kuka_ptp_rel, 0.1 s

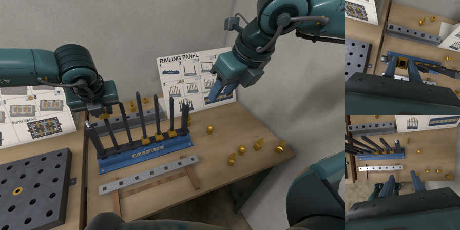R joints 142 70 -122 130 -80 80 46, 386 -268 334, 34 6 -94, 17 -99 0, 43. L joints 110 19 -110 99 -100 69 82, 526 37 253, 46 0 -89, -1 -100 0, 29. Torso joints 416. Base. Head -21 42. Camera 107 -30 571, 69 -26 -67, -35 -94 0

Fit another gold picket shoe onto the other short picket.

R: PTP_REL {A1 0.06, A2 0.06, A3 0.02, A4 0.09, A5 0.01, A6 0.05, A7 0.04}
L: PTP_REL {A1 -0.23, A2 -0.04, A3 -1.21, A4 1.83, A5 -3.70, A6 -0.68, A7 3.15}
L: GRIP(27.6)
